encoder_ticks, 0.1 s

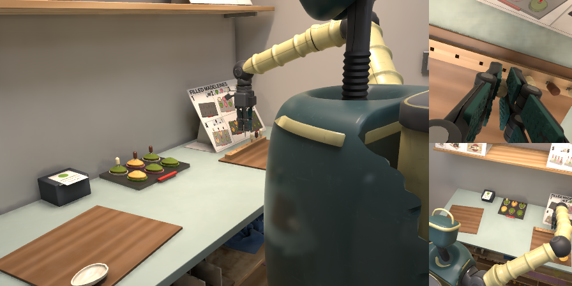R joints 136 40 25 83 -50 -68 -2, 827 -454 112, 0 0 -100, 29 -96 0, 10. Torso joints 530. Base. Camera -312 592 514, 76 -58 -29, -62 -78 -5
3593,2503,2332,2990,1479,1270,2027,10,530,0,0,2048

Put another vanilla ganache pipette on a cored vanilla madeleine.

3603,2468,2345,2998,1497,1260,2062,8,530,0,0,2048
